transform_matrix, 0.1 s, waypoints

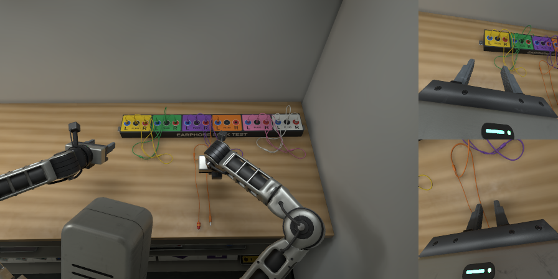R 502 -205 80, 27 2 -96, 6 -100 0, 26. L 542 171 160, 74 -9 -66, -12 -99 0, 60. Base. Camera 15 -197 977, 57 2 -82, 4 -100 1
right matrix: 0.962 0.058 0.268 0.502 0.055 -0.998 0.018 -0.205 0.268 -0.002 -0.963 0.080; gripper: 0.026
left matrix: 0.657 -0.119 0.744 0.542 -0.080 -0.993 -0.088 0.171 0.749 -0.002 -0.662 0.160; gripper: 0.060
base: 0.000 0.000 0.000

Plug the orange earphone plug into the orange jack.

right matrix: 0.996 0.046 -0.080 0.428 0.045 -0.999 -0.007 -0.197 -0.080 0.003 -0.997 0.067
left matrix: 0.649 -0.118 0.751 0.542 -0.077 -0.993 -0.089 0.171 0.757 0.001 -0.654 0.159; gripper: 0.061
